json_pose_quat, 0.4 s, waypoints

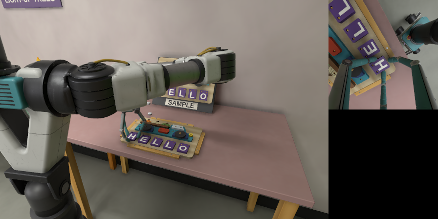R 349 -160 26, -1 0 -100, -28 96 0, 43, tips 0 -30 200, 20 11 198, -26 16 199. Base. Camera -341 -427 546, 87 14 -47, 15 -99 -1
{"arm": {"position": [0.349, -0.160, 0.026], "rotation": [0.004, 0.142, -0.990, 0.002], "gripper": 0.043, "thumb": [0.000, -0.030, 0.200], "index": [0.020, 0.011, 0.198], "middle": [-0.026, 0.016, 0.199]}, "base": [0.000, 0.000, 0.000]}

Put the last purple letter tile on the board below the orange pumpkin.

{"arm": {"position": [0.349, -0.160, 0.024], "rotation": [-0.002, 0.142, -0.990, 0.001], "gripper": 0.039, "thumb": [0.000, -0.029, 0.200], "middle": [-0.025, 0.014, 0.199]}}
